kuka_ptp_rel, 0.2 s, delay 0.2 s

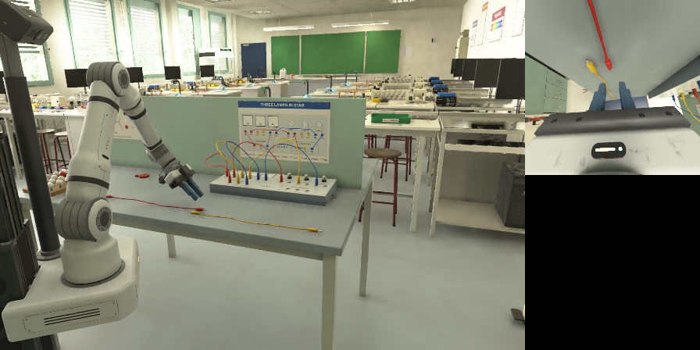R joints -63 25 119 -52 62 -38, 392 300 61, 55 -46 -70, 67 74 4, 24. Torso joints 432. Base. Camera 259 -1012 525, 27 92 -29, 96 -29 -3

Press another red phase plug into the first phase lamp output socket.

PTP_REL {A1 -0.05, A2 0.27, A3 -0.12, A4 -0.01, A5 -0.02, A6 0.11}
